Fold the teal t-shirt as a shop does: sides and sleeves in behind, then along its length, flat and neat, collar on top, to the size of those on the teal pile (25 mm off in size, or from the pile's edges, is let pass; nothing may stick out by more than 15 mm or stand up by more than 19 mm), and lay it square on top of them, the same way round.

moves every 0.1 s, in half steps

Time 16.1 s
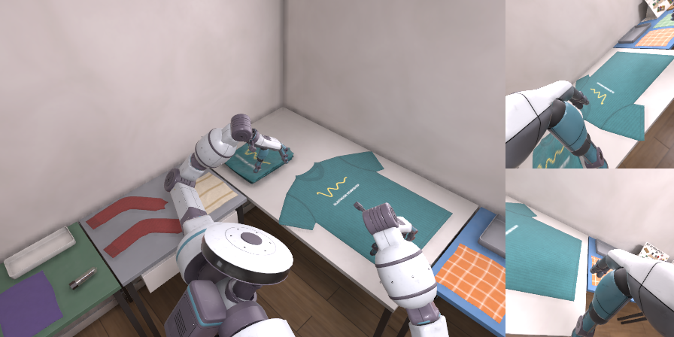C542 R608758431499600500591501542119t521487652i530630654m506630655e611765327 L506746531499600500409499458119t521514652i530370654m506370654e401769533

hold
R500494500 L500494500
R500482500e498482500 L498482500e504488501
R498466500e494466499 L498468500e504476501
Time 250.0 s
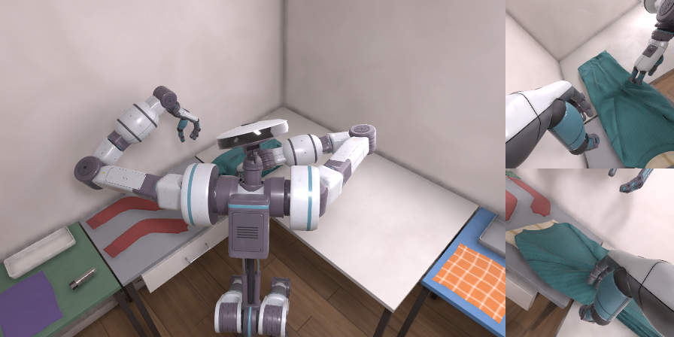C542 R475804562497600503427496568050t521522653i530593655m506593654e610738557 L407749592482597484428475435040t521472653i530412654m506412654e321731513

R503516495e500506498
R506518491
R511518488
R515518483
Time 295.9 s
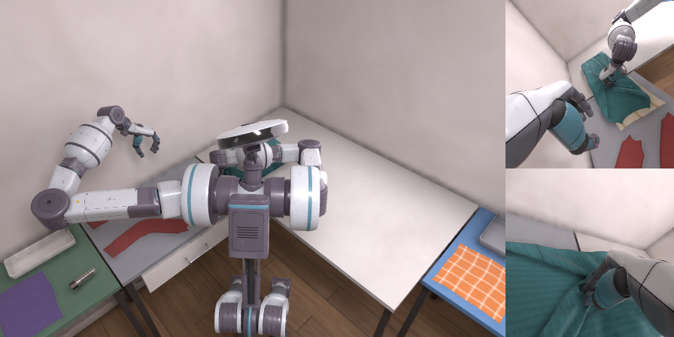C542 R439810584500600500492500600000t521547654i532563655m506564654e554766574 L364744561492599493426489434040t521472653i530412654m506412654e319709444

R501470494498492500500
R502464492498488500500
R504460491498484500500t505531488
R505458487498480500500m501492496e519468507
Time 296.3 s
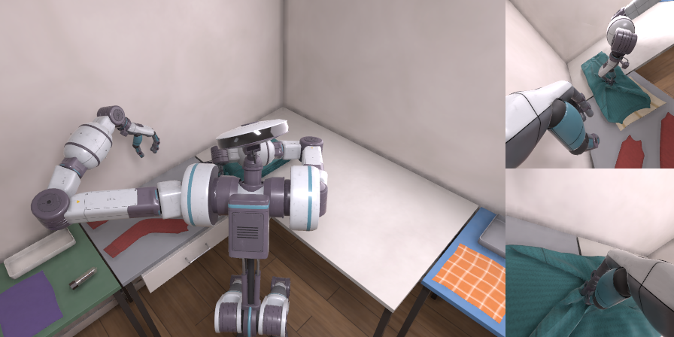C542 R439802582500600499483501598000t519549654i533560654m506564654e556763575 L364744561492599493426489434040t521472653i530412654m506412654e319709444

R504458484498476500500
R504466484496474499500
R503474486496474499500
R503482488496480499500
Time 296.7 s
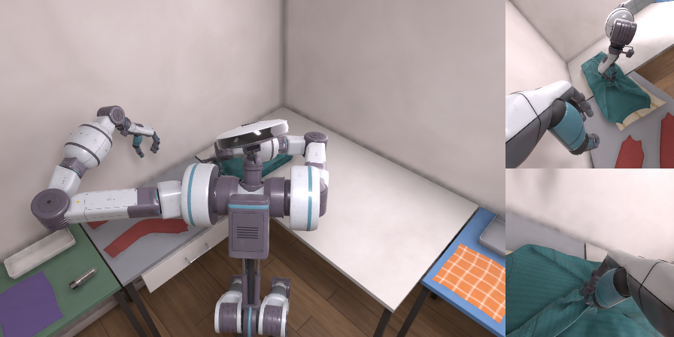C542 R440795579502600498465503594000t519549654i533560654m507564654e561757576 L364744561492599493426489434040t521472653i530412654m506412654e319709444

R502486490496484499500
R501492494498490500500
hold
hold
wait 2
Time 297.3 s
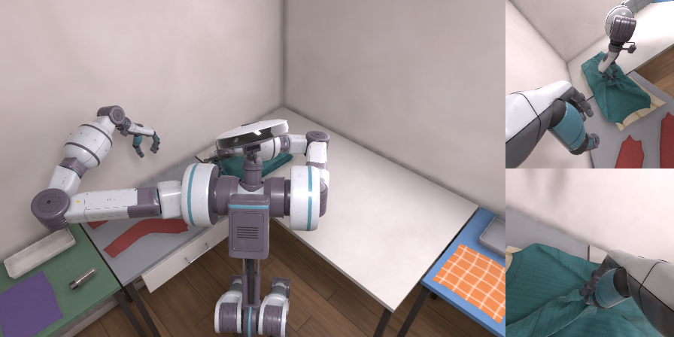C542 R440794577502600497460504591000t519549654i533560654m507564654e562756576 L364744561492599493426489434040t521472653i530412654m506412654e319709444

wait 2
R501496496498496500500
R502492492498492500500
R503486486498488500500
R504482483496484499500
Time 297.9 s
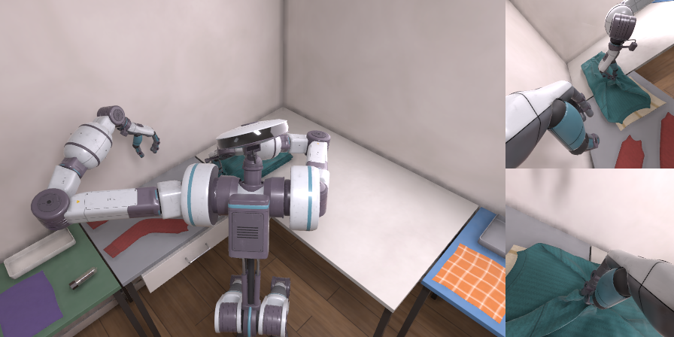C542 R441792576502600496455505589000t519549654i533560654m507564654e564756576 L364744561492599493426489434040t521472653i530412654m506412654e319709444

R505478479495478497500e516478502
R507476473495474497500
R510472469495470497500
R513470466495466497500
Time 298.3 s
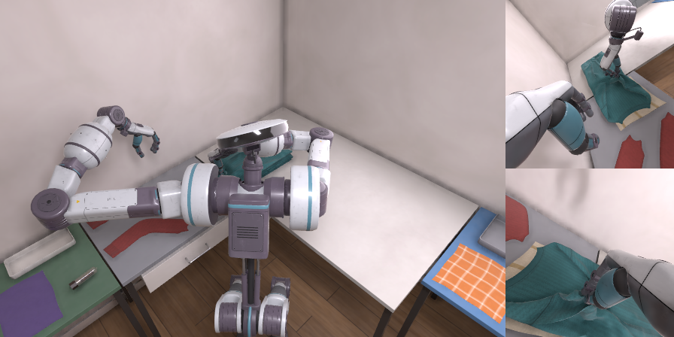C542 R442787570506600494440508579000t519549654i533560654m507564654e567751576 L364744561492599493426489434040t521472653i530412654m506412654e319709444

R513468464495462497500
R514470462495462497500
R515474463493462494500
R515476463495462495500
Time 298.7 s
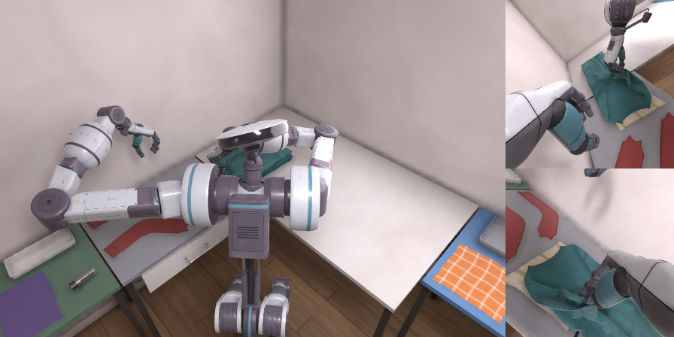C542 R446781562510599493421513560000t519550654i533560654m506565654e571748576 L364744561492599493426489434040t521472653i530412654m506412654e319709444

R517476463495462495500e519482499
R518476461495462497500e517480498
R517480465497464497500
R516486469497468497500
